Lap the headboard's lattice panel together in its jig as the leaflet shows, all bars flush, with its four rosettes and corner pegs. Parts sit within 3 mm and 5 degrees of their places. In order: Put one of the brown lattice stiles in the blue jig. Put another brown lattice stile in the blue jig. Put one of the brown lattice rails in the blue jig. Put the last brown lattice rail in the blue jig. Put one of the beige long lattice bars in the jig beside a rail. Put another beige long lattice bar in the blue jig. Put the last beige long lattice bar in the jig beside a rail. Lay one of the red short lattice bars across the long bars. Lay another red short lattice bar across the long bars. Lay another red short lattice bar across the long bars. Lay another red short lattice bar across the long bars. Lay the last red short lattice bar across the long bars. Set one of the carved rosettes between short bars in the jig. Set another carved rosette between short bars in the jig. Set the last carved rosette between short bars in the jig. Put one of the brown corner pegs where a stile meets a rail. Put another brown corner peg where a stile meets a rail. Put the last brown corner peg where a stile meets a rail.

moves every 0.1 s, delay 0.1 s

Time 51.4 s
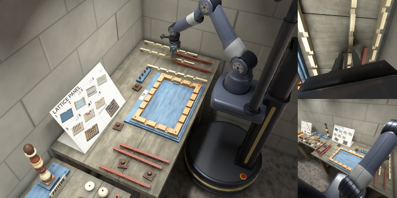C548 R545796635502599513518487598027e585681586

R494505562502517500500
R496509553503515500500
R497512536502511500500
R498512516501505500500
R499507505
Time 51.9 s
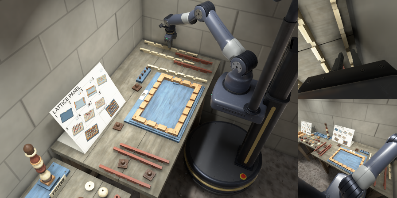C548 R543800661506599514542485589027e583697597

hold
hold
R501501499
R501502499
R501507499
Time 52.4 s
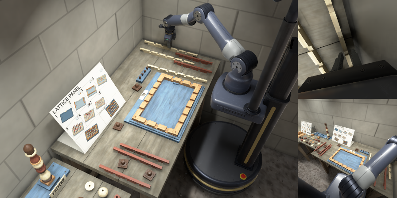C548 R543802663506599515543484589027e583699598

R500512499
R500515500
R500514500
R501511500
R501507499
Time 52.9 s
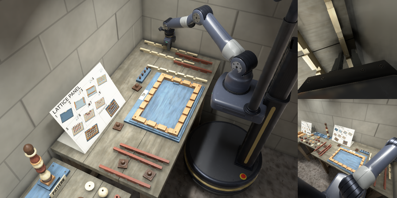C548 R542808663507599515543484589027e582703599

hold
hold
R500500500500500500473
hold
hold
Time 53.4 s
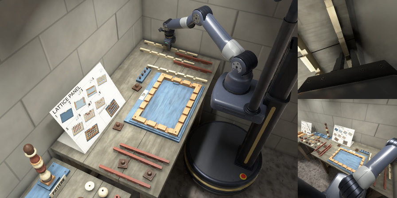C548 R542809663507599515543484589014e582704599

hold
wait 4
R501500498
hold
hold
hold
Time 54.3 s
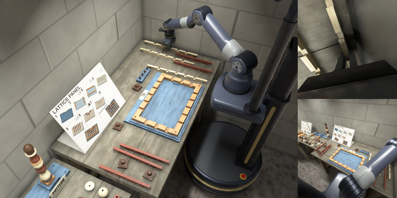C548 R542809662507599515543484589013e582704599

R500490498
R500479495500502500500
R499467486500505500500
R497460476499508500500
R495461465499511501500
